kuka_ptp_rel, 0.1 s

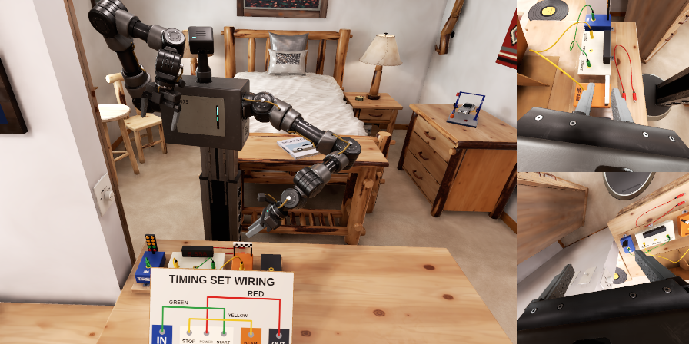R joints 153 3 -101 117 -73 55 -158, 335 -80 1380, 6 -28 -96, 10 96 -28, 110. L joints 45 67 -58 111 -52 11 -146, 450 283 1022, 15 -70 -70, -98 -3 -17, 30. Torso joints 882. Base. Camera 1319 450 1796, -85 -14 -51, -18 98 2

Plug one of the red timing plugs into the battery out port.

R: PTP_REL {A1 0.00, A2 0.08, A3 0.03, A4 0.10, A5 0.01, A6 -0.01, A7 0.04}
L: PTP_REL {A1 0.79, A2 -1.30, A3 -0.19, A4 -0.65, A5 -0.90, A6 -0.17, A7 -0.17}
SET_base({forward 0.0, left 0.0, turn_left 0.69})
